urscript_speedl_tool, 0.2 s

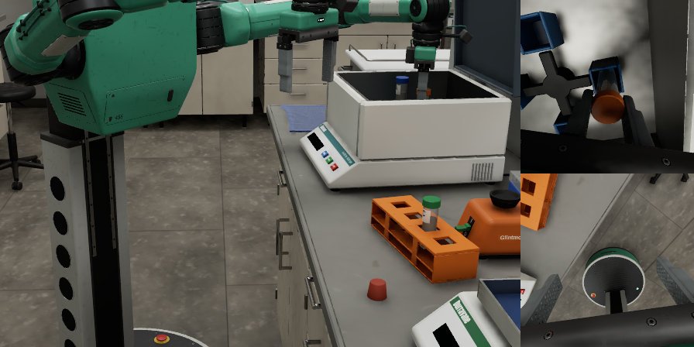R 86 269 1270, 0 100 0, -66 0 -75, 110. L 393 400 1721, -1 100 0, -23 0 -97, 32. Camera 606, 0 33 94, 100 -1 0

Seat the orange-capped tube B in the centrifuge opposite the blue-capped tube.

speedl(in_tool([0.000, 0.000, 0.000, 0.00, 0.00, 0.00]), a=5) # right
rq_move(0) # right
speedl(in_tool([-0.001, -0.001, 0.017, 0.00, 0.00, 0.00]), a=5) # left
rq_move(203) # left
